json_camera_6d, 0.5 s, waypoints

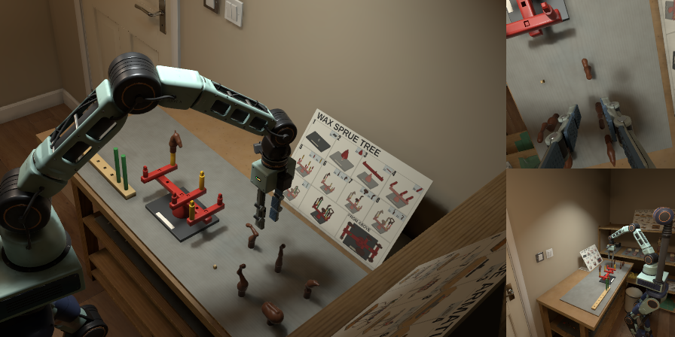R 37 125 1416, -8 77 63, 75 -37 55, 37. Base. Camera 1164, 8 -77 -63
{"arm": {"position": [0.037, 0.125, 1.416], "rotation": [-0.655, -0.514, 0.554, 0.752, -0.369, 0.546], "gripper": 0.037}, "base": [0.000, 0.000, 0.000]}

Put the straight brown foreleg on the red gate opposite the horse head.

{"arm": {"position": [0.075, 0.166, 1.399], "rotation": [-0.655, -0.510, 0.559, 0.753, -0.372, 0.543], "gripper": 0.037}, "base": [0.000, 0.000, 0.000]}
